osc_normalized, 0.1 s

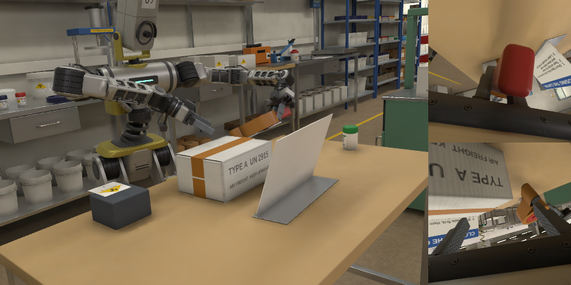R 384 97 167, 40 72 -57, -87 49 0, 110. L 363 428 139, 38 -64 -66, 90 9 43, 22. Base. Camera 1532 -648 455, -81 54 -24, 57 82 -7

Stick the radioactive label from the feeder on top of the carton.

[0.000, 0.000, 0.000, 0.000, 0.000, 0.000, -1.00, -0.036, 0.031, -0.089, -0.074, 0.133, 0.046, 0.98, 0.000, 0.000, 0.000]
